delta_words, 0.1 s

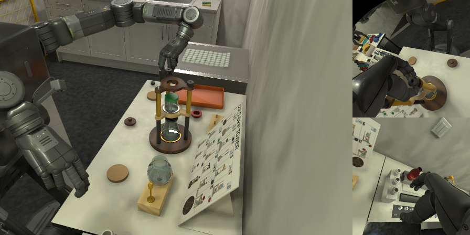R -219 461 363, 0 100 0, 83 0 -55, 69, tips 16 5 124, 21 90 125, 4 89 125, -10 40 66, -21 39 60. L -10 483 947, 0 100 0, 75 0 66, 22, tips 15 -28 124, 24 -65 125, 6 -64 125, -10 -42 58, -22 -41 52. Base. Camera 803, 3 61 79, 100 -4 0

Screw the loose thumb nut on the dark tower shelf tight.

R right 0 close 1t500500500m500499501r500500500l500500500 L left 1 cw 17 close 15t500492498i499504499m501505498r500499499l500499499 B500500500
